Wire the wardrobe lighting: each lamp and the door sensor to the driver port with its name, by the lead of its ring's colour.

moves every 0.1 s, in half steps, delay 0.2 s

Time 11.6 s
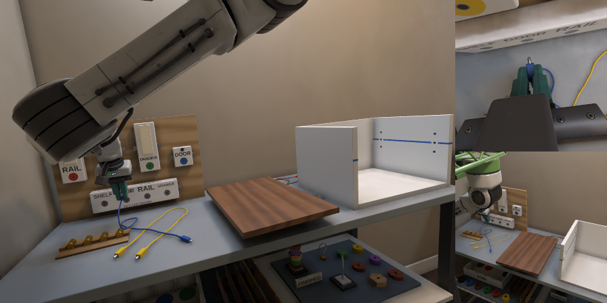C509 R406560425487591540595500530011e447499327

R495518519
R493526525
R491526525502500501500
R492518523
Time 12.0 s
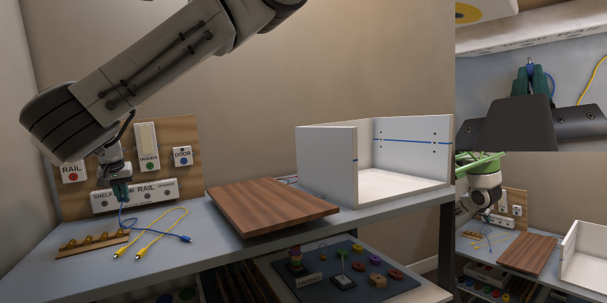C509 R405563428488591540596500530011e447500329

R495508519
R495502519500500500500e492492521
R493500517
R495498517
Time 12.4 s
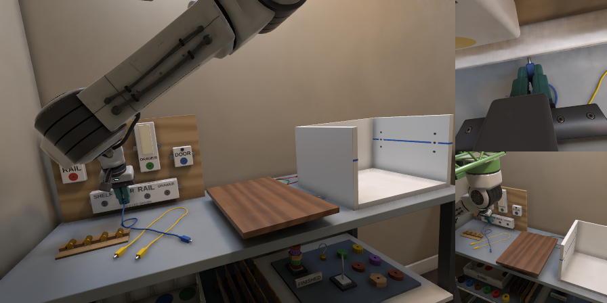C509 R403566433488591540596500530011e446501335

R495500517
R493500517
hold
hold
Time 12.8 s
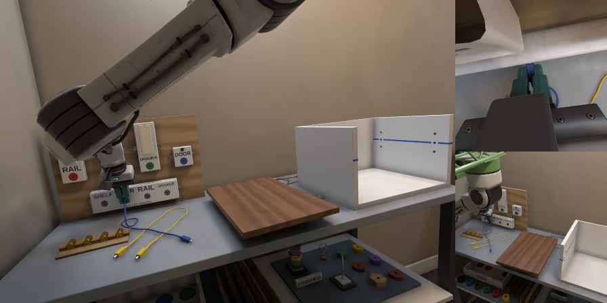C509 R403566434488591539596499529011e445500338

R497500510
hold
R496500514
R495500517
R493500519
R492500523
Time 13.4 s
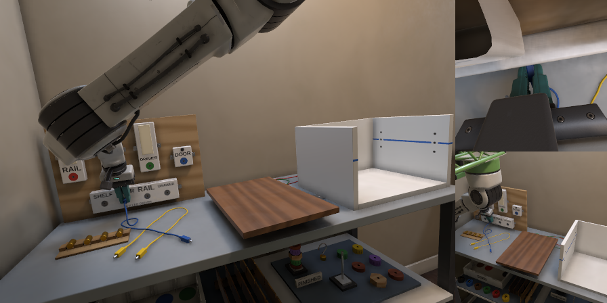C509 R403566434489591539596499530011e445500338

hold
hold
R494498513
R498498506
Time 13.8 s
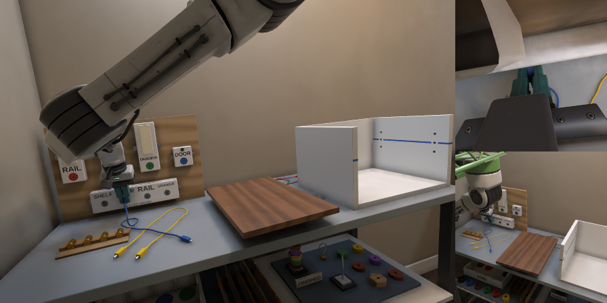C509 R403566434489592538596499529011e445499339

R499498504
hold
hold
R499498502
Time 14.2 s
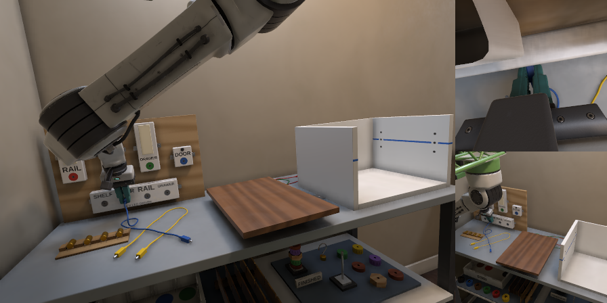C509 R403567434488591539595500530011e445500338

R500498500
R501498498
hold
hold
R500498500
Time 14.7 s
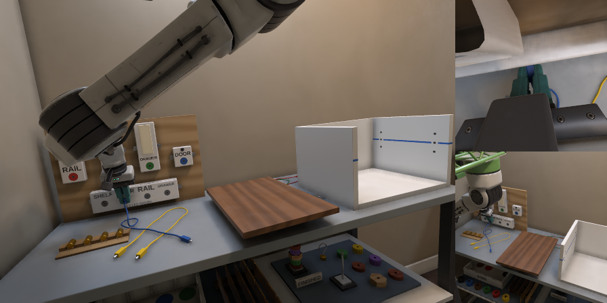C509 R403567434488591540596500530011e446500337

R500498500500500500515
hold
hold
hold
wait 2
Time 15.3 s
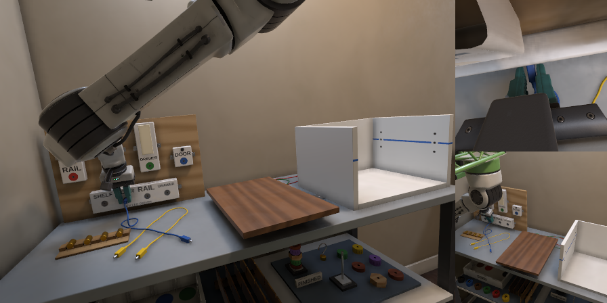C509 R403566434488591540596500530026e446500337

hold
R502494499
R504488493500498500500
R505476483500492500500
R507468475500482500500
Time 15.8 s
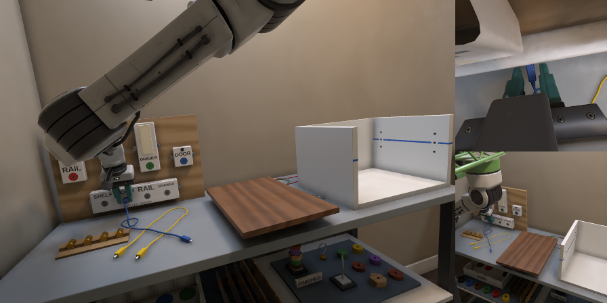C509 R403565434488591540595500530026e446500336

R509464467500470500500e501488459
R511466459500458500500e505490456
R512474456500448500500e511500459
R514484456500442500500e515510469
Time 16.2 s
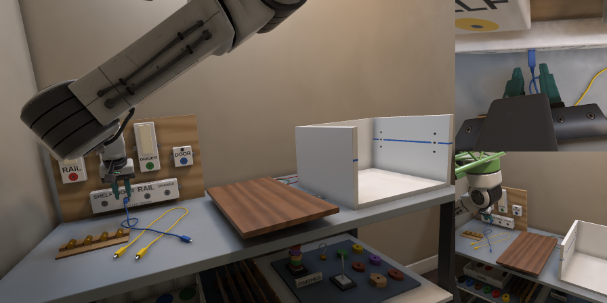C509 R405558427479591537587500549026e446498328

R514492456500440500500e516516477
R514492456500440500500
R513496458500440500500
R513500458501440498500
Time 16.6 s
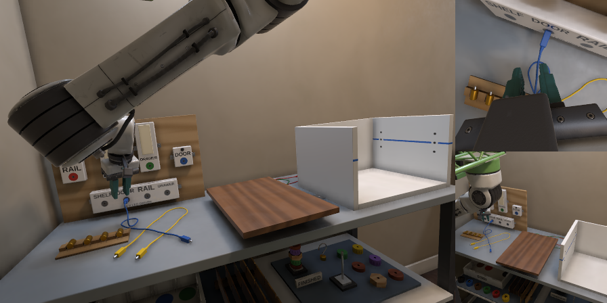C509 R407556419467590527563500577026e449500323

R513500458500440500500
R515500460498440499500e513520507
R515502460498440499500e511518511
R515504460500440500500e513522514
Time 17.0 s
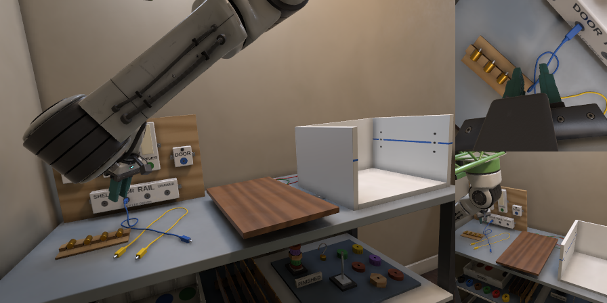C509 R410556409458590509520500598026e454507323

R517504461500440500500e515524514
R517504461500440500500
R518504461500440500500
R519504460498440499500
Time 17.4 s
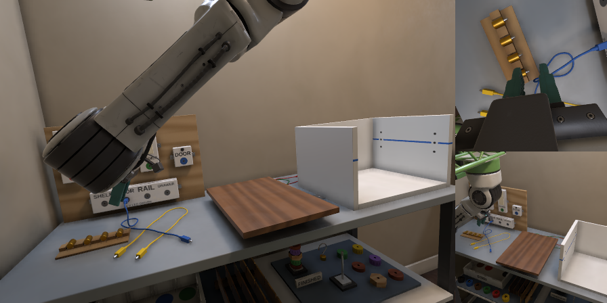C509 R413557402458590493481499598026e456510324

R519504460498442499500
R519506460500442500500e513518512
R521508460500440500500e490488499
R521508458500440500500e462456486
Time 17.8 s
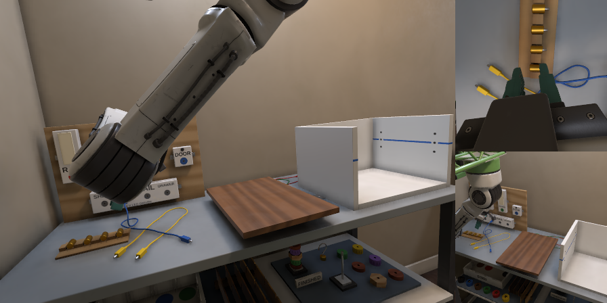C509 R417558393465591476442500581026e460516328

R524508457500440500500e456444480
R526510455500440500500e468456479
R526516455500444500500e485472479
R524520457501452498500e499488479
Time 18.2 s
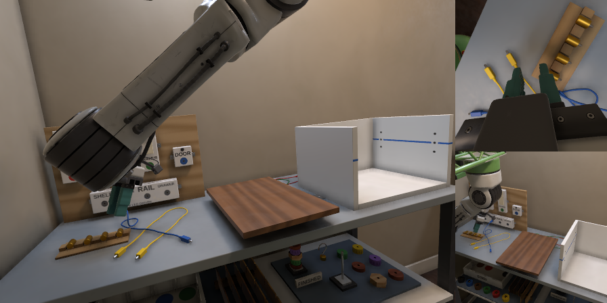C509 R423560383480590462410499544026e454508324

R519522466501464498500e503494482
R514524477500476500500e500492485
R508520486500486500500e496490493
R504512493e495490497
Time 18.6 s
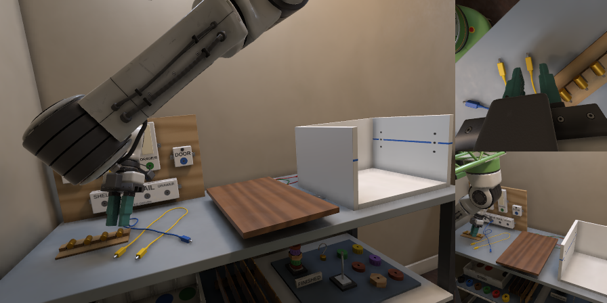C509 R427565376492590458402500518026e454506320

Re494494498
R500502500
hold
hold
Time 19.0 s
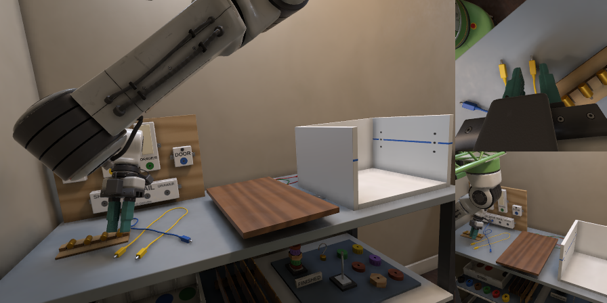C509 R427566375493591458401500515026e453504320

R500510500500502500500
R500522500500504500500
R501534498500506500500
R501542498500506500500
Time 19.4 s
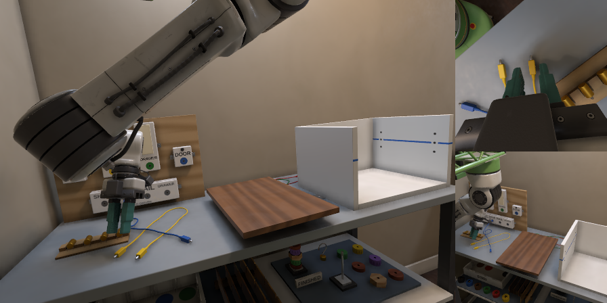C509 R427568375493591458401500517026e453505320

R501542498
R501534498500502500500
R501522498
R501514498500500500474
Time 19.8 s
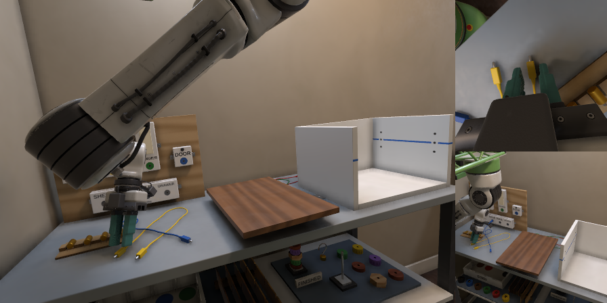C509 R427577375491590458402500520026e455508321

hold
hold
hold
hold
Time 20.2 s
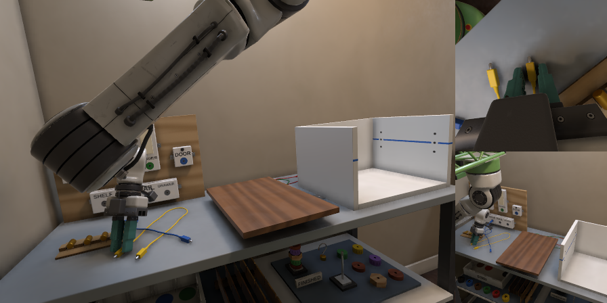C509 R427579374492590458402500520014e456509321

hold
hold
R500494500
R500484500500502500500
R498468501500506500500e487480494
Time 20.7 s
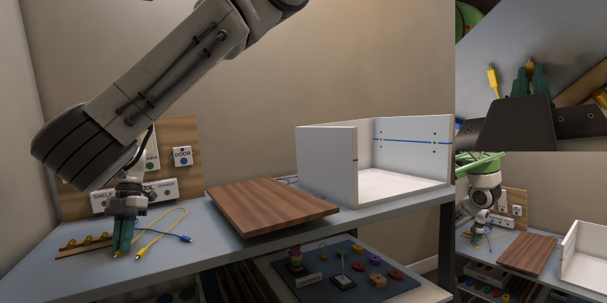C509 R427579374492590458402500520011e456509321

R493454502500512500500e481470493
R489444510501524498500e477464494
R481440516500536500500e464444497
R475448522500548500500e454430500
